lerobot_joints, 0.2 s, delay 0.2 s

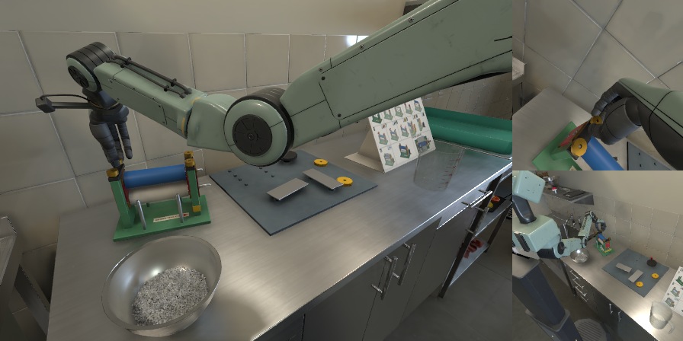R joints -14 53 56 -22 -78 33, 867 135 192, 2 -2 -100, 93 -36 2, 17, tips 20 38 148, 28 73 150, 5 75 150, -16 68 146. Torso joints 750. Base. Camera 209 378 448, 55 -71 -45, -79 -61 -2
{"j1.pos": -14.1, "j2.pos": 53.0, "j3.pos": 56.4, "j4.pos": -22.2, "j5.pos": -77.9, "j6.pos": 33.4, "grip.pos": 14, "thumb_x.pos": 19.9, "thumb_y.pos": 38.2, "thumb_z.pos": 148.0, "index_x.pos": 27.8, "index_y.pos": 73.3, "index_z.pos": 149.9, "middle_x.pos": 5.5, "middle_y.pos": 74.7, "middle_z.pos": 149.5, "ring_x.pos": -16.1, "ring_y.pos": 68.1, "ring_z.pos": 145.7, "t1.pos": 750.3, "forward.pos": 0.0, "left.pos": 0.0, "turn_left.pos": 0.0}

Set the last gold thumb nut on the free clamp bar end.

{"j1.pos": -14.1, "j2.pos": 53.0, "j3.pos": 56.3, "j4.pos": -22.2, "j5.pos": -77.8, "j6.pos": 33.5, "grip.pos": 20, "thumb_x.pos": 19.9, "thumb_y.pos": 33.6, "thumb_z.pos": 148.2, "index_x.pos": 28.1, "index_y.pos": 76.8, "index_z.pos": 150.2, "middle_x.pos": 5.5, "middle_y.pos": 78.5, "middle_z.pos": 149.9, "ring_x.pos": -16.1, "ring_y.pos": 72.9, "ring_z.pos": 145.7, "t1.pos": 750.2, "forward.pos": -0.1, "left.pos": 0.0, "turn_left.pos": 0.0}
